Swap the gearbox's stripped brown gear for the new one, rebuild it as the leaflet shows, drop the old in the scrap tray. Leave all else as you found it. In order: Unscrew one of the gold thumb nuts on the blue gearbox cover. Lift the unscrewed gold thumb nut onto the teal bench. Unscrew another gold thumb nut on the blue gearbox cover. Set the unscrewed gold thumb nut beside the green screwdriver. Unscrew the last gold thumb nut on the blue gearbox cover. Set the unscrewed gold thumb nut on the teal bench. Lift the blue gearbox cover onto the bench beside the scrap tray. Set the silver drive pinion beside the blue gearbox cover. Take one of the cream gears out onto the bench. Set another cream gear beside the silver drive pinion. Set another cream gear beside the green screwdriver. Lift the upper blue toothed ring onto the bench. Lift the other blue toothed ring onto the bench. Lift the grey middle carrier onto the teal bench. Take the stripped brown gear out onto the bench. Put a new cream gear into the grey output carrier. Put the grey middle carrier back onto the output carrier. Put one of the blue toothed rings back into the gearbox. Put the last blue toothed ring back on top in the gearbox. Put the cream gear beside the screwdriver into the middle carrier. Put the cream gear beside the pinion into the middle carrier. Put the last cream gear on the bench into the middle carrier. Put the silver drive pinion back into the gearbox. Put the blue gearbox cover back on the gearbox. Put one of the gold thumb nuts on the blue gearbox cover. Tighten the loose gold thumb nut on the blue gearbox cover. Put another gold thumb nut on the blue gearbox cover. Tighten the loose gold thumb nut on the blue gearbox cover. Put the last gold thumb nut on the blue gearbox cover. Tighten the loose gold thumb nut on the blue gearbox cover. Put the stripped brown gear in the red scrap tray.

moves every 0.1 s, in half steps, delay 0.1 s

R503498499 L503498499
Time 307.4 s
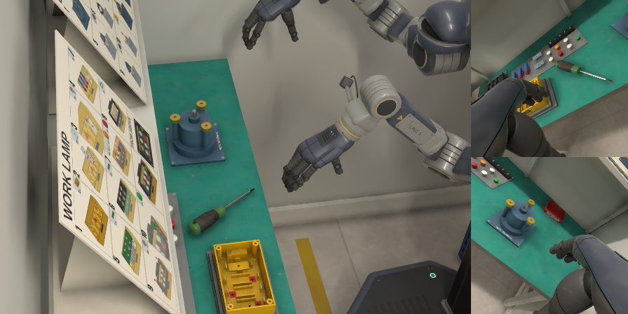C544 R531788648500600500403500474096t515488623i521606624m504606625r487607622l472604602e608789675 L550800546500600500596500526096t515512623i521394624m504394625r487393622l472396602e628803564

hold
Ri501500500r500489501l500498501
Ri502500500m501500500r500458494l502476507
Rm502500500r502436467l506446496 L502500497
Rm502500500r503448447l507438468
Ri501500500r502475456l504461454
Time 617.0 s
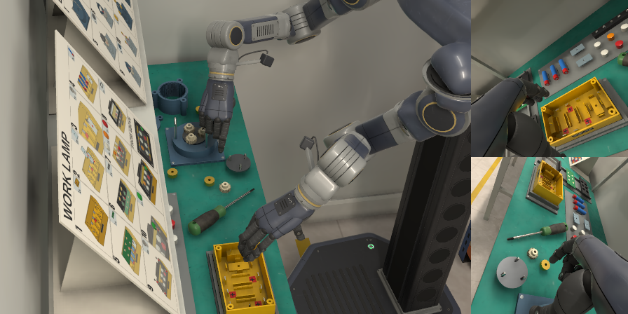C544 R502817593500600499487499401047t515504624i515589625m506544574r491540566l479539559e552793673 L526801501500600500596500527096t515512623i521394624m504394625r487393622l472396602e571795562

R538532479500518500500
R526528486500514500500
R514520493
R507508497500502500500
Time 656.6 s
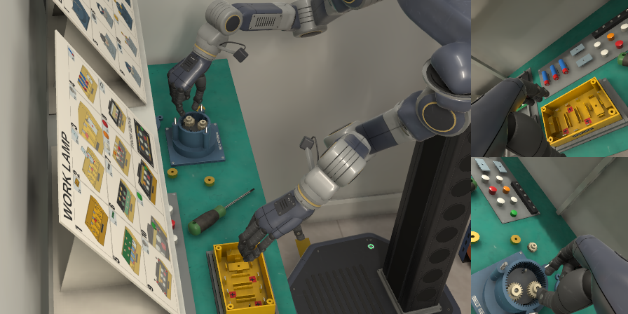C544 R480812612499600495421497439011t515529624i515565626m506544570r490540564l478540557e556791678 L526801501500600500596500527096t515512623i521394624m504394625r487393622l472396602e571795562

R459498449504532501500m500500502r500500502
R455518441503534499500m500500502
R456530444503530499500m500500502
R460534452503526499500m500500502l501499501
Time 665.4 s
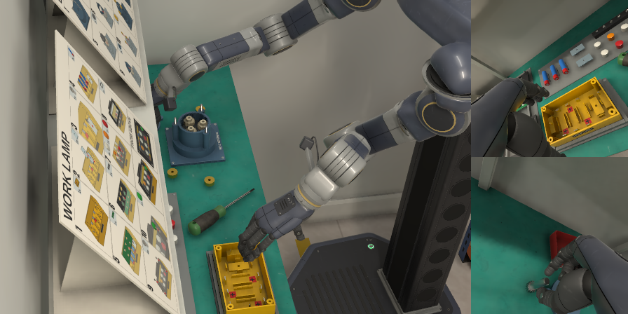C544 R453827606500600500401500512008t515530625i516564625m507543574r490541566l479539559e534790658 L526801501500600500596500527096t515512623i521394624m504394625r487393622l472396602e571795562

hold
hold
Rt500504500i500497500
hold
Rt500504500i500497500
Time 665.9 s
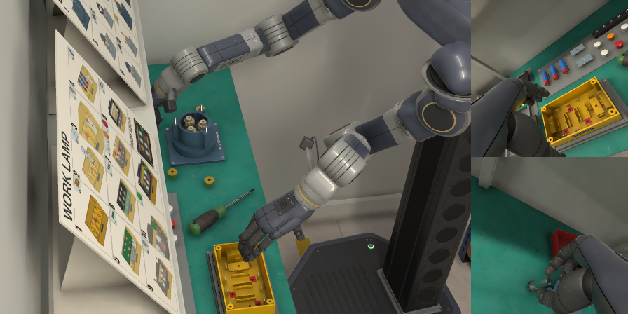C544 R453828606500600500401500512009t515530624i516564625m507543574r490541566l479539559e534791658 L526801501500600500596500527096t515512623i521394624m504394625r487393622l472396602e571795562

Rt500504500i500496500
hold
Rt500499500i500499500
Rt500504499i500496499
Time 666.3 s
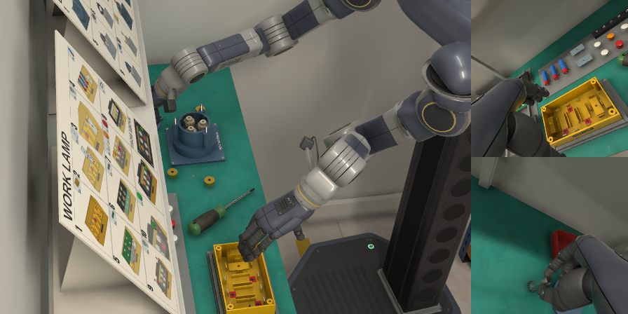C544 R453828606500600500401500512002t515535624i516560625m507543574r490541566l479539559e534791658 L526801501500600500596500527096t515512623i521394624m504394625r487393622l472396602e571795562

Rt501509497i501492497m500500497r500500497l500500498
Rt501511497i502490497
R502492501t501510497m500500497r500500497l501500497
R503484499t501510497m500500497r500500497l501501497
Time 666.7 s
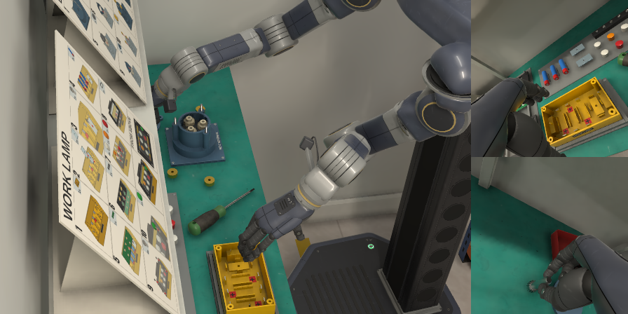C544 R453828606500600500401500512000t515536624i516558625m507543572r490541564l479539558e534791658 L526801501500600500596500527096t515512623i521394624m504394625r487393622l472396602e571795562

R503474499i501490497m500500497
R507466500m500500497r500500497l500500498e487486506
R518446502m500500497r500500497l500500498e486484510
R529430503502502501500e489484509
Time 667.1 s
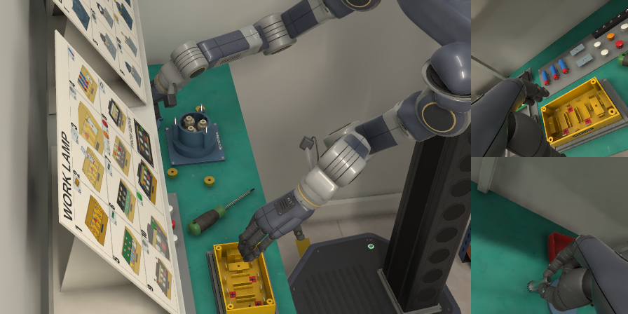C544 R453823606500600499401500512000t515536624i516558625m507543568r490541561l479540555e533789659 L526801501500600500596500527096t515512623i521394624m504394625r487393622l472396602e571795562

R547424502m500500497r500501497l500501498e493488510
R559424505501502498500
R569426508
R577430508m500501498r499501499l500501499
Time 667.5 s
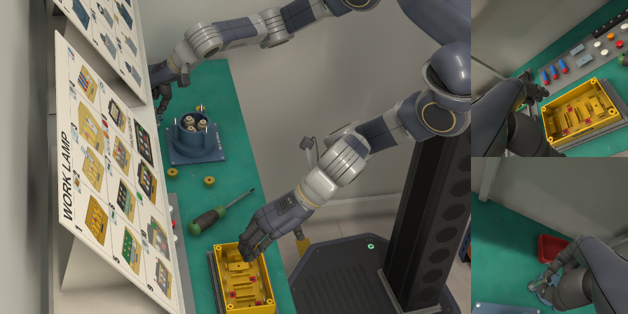C544 R461809607499600500401499513000t515536624i516558625m507544566r490541558l479540553e532787662 L526801501500600500596500527096t515512623i521394624m504394625r487393622l472396602e571795562

R584440508500502500500
R584460508500504500500e509502508
R562508505r500501499l500501499
R534552503
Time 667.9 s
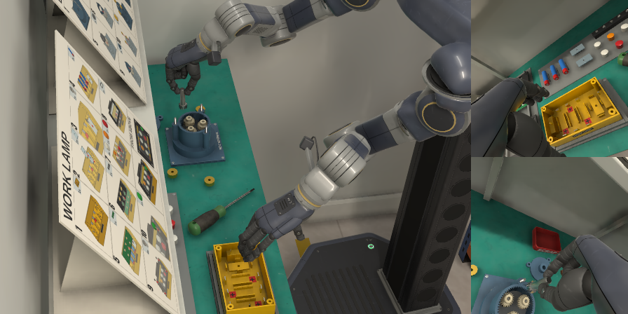C544 R479795609499600500401499515000t515536624i516558625m507545563r490542557l478541552e534788664 L526801501500600500596500527096t515512623i521394624m504394625r487393622l472396602e571795562

R516556501
R507538500501500498500
R504520498
hold
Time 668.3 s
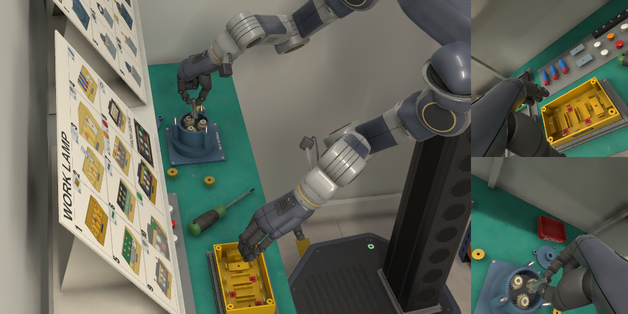C544 R484805610500600500401500515000t515536624i516558625m507545563r490543556l478542551e543794665 L526801501500600500596500527096t515512623i521394624m504394625r487393622l472396602e571794562

hold
hold
R503512499499500504500
R504526498500500507500
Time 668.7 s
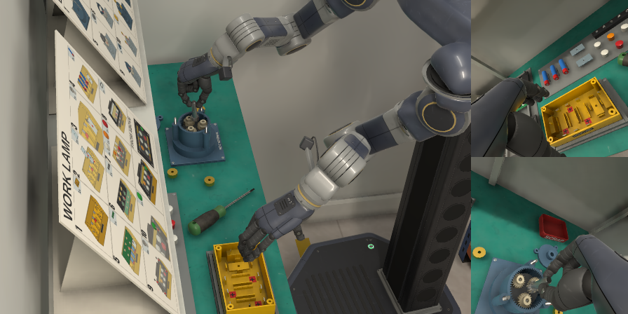C544 R484806609500600500401500515000t515536624i516558625m507545563r490543556l478542551e543794664 L526801501500600500596500527096t515512623i521394624m504394625r487393622l472396602e571795562

R504526498e522510503
R503520499e512504503
R502514501
R503510499
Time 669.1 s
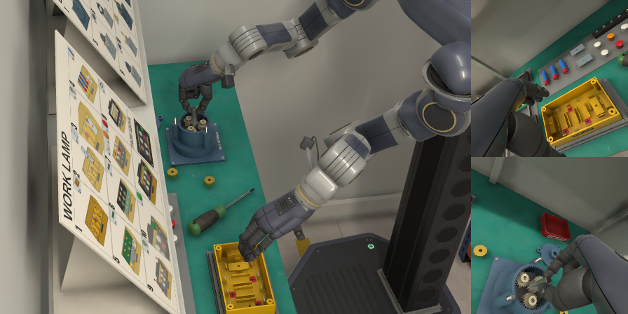C544 R484811609497600500401497515000t515536624i516558625m507545563r490543556l478542551e548797665 L526801501500600500596500527096t515512623i521394624m504394625r487393622l472396602e571794562

hold
R503500499
hold
hold
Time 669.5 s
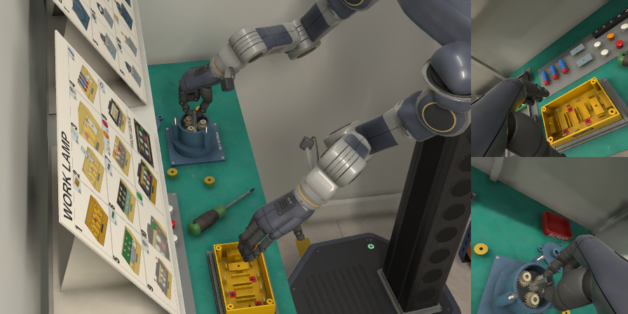C544 R484813609497600500401497515000t515536624i516558625m507545563r490543556l478542551e549797665 L526801501500600500596500527096t515512623i521394624m504394625r487393622l472396602e571795562

R503498499500502500500t501505498i501495498
R503498499500504500500t499500500i500499500
Rt500498500i500502500
R501494498500498500500t500497500i500503500
R501482498t500497500i499504500
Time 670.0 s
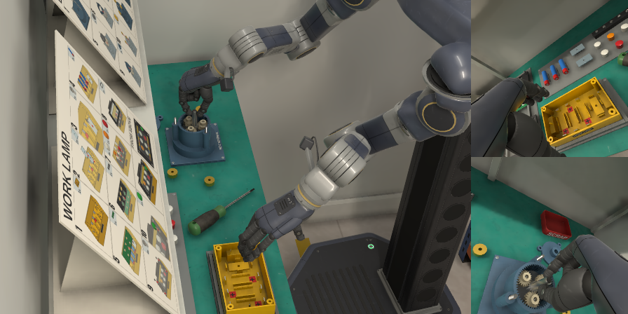C544 R484813609497600500401497517003t515534624i516560625m507545563r490543556l478542551e549797664 L526801501500600500596500527096t515512623i521394624m504394625r487393622l472396602e571794562

R503470499t500497500
R503468499m500500501
R500470500t500498500i500501500m500499505r500497503l500500503
R503482499i500501500m500499504r500498506l501498505
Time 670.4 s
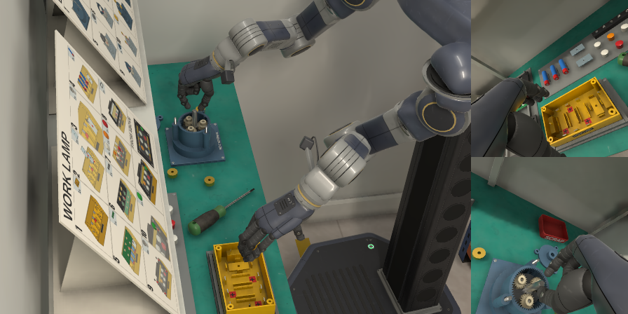C544 R484808609497600500401497516008t515531624i515563625m507545563r490543556l478542551e546796664 L526801501500600500596500527096t515512623i521394624m504394625r487393622l472396602e571794562

R503492499m499499507r500499505l501498506
Rt500499500m499500505r500500503l500499503
Rm500500505r500500502l500500502
Rm500500501r500500502
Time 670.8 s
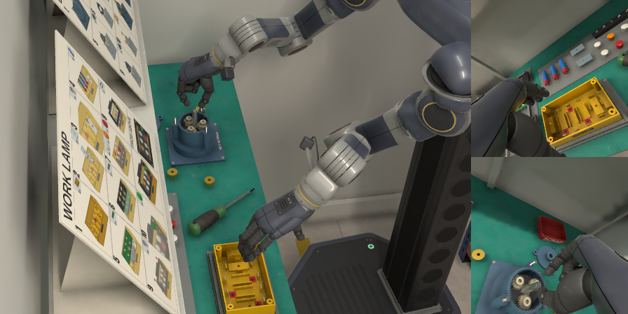C544 R484805609497600500401497516009t515530624i515564625m506543571r490541562l478540556e544795664 L526801501500600500596500527096t515512623i521394624m504394625r487393622l472396602e571795562

Rt500495501i500506501m500500504r500500502
Rt500483502i500520502m499502520r500500502l500499501
Rt500469501i505533501m498521544r500500502
Rt500465498i506532498m498552548r500500502
Rt501473497i506523496m501560532r500500502l501500501
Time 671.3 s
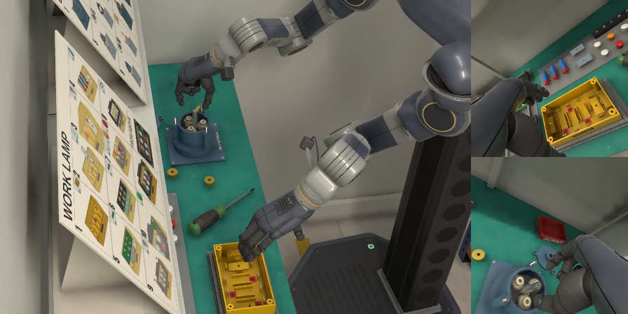C544 R484805609497600500401497516035t515515626i516583628m505545594r490540564l478540558e544795664 L526801501500600500596500527096t515512623i521394624m504394625r487393622l472396602e571795562

Ri505510497m502540509
Rm502520500l501500501
Rt500499500
R502498501t500504501i501498500m500494500
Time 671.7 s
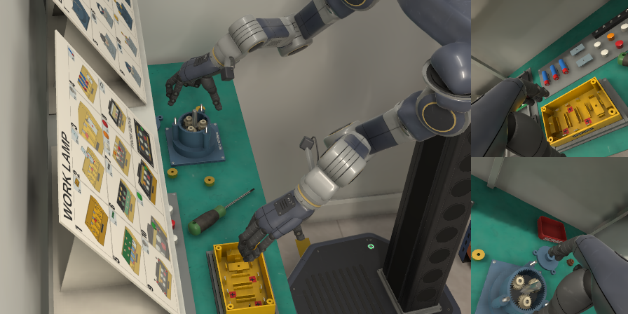C544 R484805609497600500401497516096t515488623i523602625m506602625r490540566l479539559e544795664 L526801501500600500596500527096t515512623i521394624m504394625r487393622l472396602e571795562

R499490502t500512501i500490500m500488500
R491482506t500513501m500488500
R471490514t500512501m500488500
R452506526500502500500i500493499m500488500e488486514
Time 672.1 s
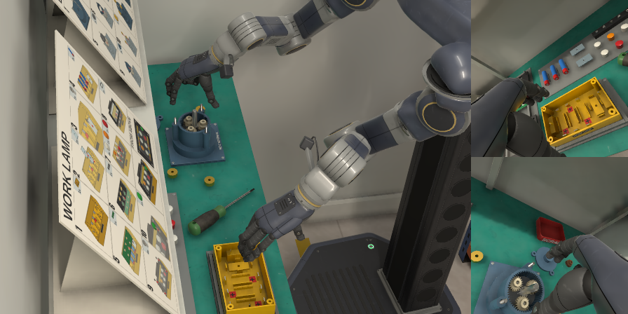C544 R483804610497600500401497516082t515497625i523592627m506594625r490540566l479539559e543794664 L526801501500600500596500527096t515512623i521394624m504394625r487393622l472396602e571794562

R446520531t499505499i500490500m500488500e496488514
R443530532500502500500t499508499i500489500m500488500
R440538532499502497500t500509500i500489500m500490500
R435544536t500510500i500491500m500495500
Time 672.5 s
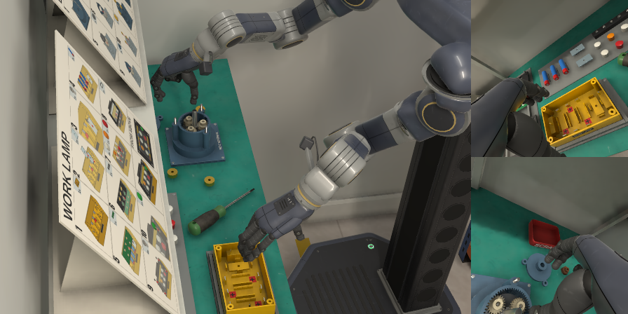C544 R471807616498600500401498517060t515506625i523583626m506580625r490540566l479539559e542792667 L526801501500600500596500527096t515512623i521394624m504394625r487393622l472396602e571794562

R436544535500502500500t500511500i500495500m500497500
R444544530t500500499m500498500
R455550525t500504499i500496499m500496499r500500498l500500499e494496501
R465552520500502500500t500499500i500499500m500499500r500499500l500500501
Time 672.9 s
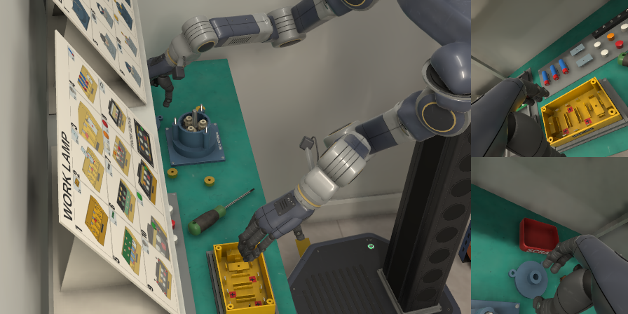C544 R459816622500600500402500518043t515517625i523575626m506574625r490540566l479539559e541791667 L526801501500600500596500527096t515512623i521394624m504394625r487393622l472396602e571795562

R479544513t500506500i500497500m500499500r500500499l500499500
R491532503t500503500i500501500m500502500r500500501l500500501
R498516499t500503500i500499500m500499500
Ri500501500m500501500
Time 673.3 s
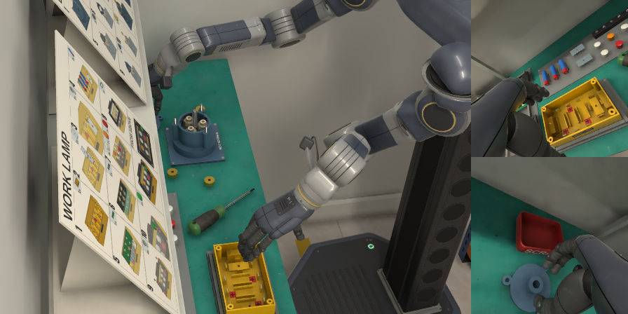C544 R451827626501600500402501519038t515520624i523572625m506572625r490540566l479539559e541791667 L526801501500600500596500527096t515512623i521394624m504394625r487393622l472396602e571795562

hold
hold
R503514499
R503530499
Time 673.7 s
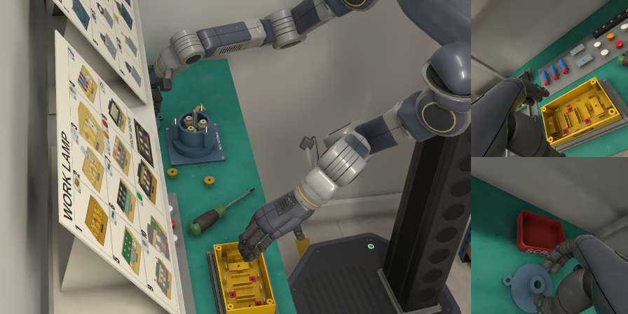C544 R451828626500600500402500519038t515520624i523573625m506573625r490540566l479539560e541791666 L526801501500600500596500527096t515512623i521394624m504394625r487393622l472396602e571795562

R504534498
R503528499
R503514499
hold
